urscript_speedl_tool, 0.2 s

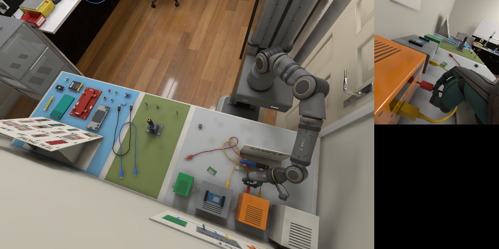R 222 866 48, -19 91 -38, -89 0 46, 0, tips 13 34 90, 16 46 92, 6 38 52. Base. Camera 900, -6 92 38, 100 7 0

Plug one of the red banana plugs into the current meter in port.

speedl(in_tool([0.026, -0.005, 0.012, 0.00, 0.00, 0.00]), a=5)
rq_move(255)
set_thumb([0.004, 0.005, 0.000])
set_index([-0.001, 0.000, -0.005])
set_middle([0.000, 0.000, 0.000])
set_base([0.000, 0.000, 0.00])
